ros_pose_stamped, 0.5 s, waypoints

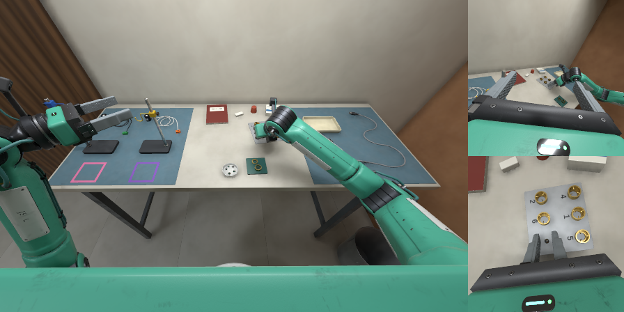R 676 -126 19, 56 11 -82, 21 -98 2, 22. L 483 272 293, 68 -73 -7, -71 -68 18, 110. Camera 131 0 534, 64 0 -77, -1 -100 0
right_pose: {position: {x: 0.6761, y: -0.1261, z: 0.0194}, orientation: {x: -0.949, y: -0.103, z: -0.298, w: 0.024}}
right_gripper: {position: 0.0221}
left_pose: {position: {x: 0.4826, y: 0.2716, z: 0.2934}, orientation: {x: 0.694, y: -0.231, z: 0.596, w: 0.330}}
left_gripper: {position: 0.1100}

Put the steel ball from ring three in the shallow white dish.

right_pose: {position: {x: 0.6765, y: -0.1259, z: 0.0181}, orientation: {x: -0.949, y: -0.103, z: -0.298, w: 0.025}}
right_gripper: {position: 0.0055}
left_pose: {position: {x: 0.4825, y: 0.2712, z: 0.2936}, orientation: {x: 0.694, y: -0.232, z: 0.597, w: 0.329}}
